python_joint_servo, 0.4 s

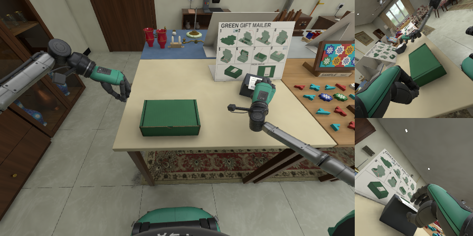R joints 28 53 -43 92 127 58 -70, 630 -412 880, 76 -40 -51, 45 -23 86, 27, tips 15 26 124, 21 68 125, 4 69 125, -13 68 121, -28 71 109. L joints 66 49 -52 82 106 -77 -61, 542 187 922, 1 -12 -99, -10 99 -12, 0, tips 14 -40 124, 21 -49 125, 5 -49 125, -13 -51 122, -27 -53 109. Torso joints 236. Base. Head -3 43. Camera 139 -4 1282, 63 -4 -77, -5 -100 1
right.servo_j([0.488, 0.925, -0.743, 1.609, 2.216, 1.004, -1.216])
right.gripper.move(0.027)
right.move_thumb(0.015, 0.026, 0.124)
right.move_index(0.021, 0.068, 0.125)
right.move_middle(0.004, 0.069, 0.125)
right.move_ring(-0.013, 0.068, 0.121)
right.move_little(-0.028, 0.071, 0.109)
left.servo_j([1.154, 0.850, -0.902, 1.428, 1.850, -1.348, -1.066])
left.gripper.move(0.000)
left.move_thumb(0.014, -0.040, 0.124)
left.move_index(0.021, -0.049, 0.125)
left.move_middle(0.005, -0.049, 0.125)
left.move_ring(-0.013, -0.051, 0.122)
left.move_little(-0.027, -0.053, 0.109)
torso.move(0.236)
base.move(0.000, 0.000, 0.000)
head.move(-0.052, 0.752)

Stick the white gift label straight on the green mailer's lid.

right.servo_j([0.489, 0.926, -0.742, 1.611, 2.218, 1.004, -1.219])
right.gripper.move(0.018)
right.move_thumb(0.015, 0.034, 0.123)
right.move_index(0.021, 0.063, 0.125)
right.move_middle(0.004, 0.066, 0.125)
right.move_ring(-0.013, 0.066, 0.121)
right.move_little(-0.028, 0.067, 0.109)
left.move_thumb(0.015, -0.044, 0.123)
left.move_index(0.022, -0.050, 0.125)
left.move_ring(-0.013, -0.052, 0.122)
head.move(-0.049, 0.753)
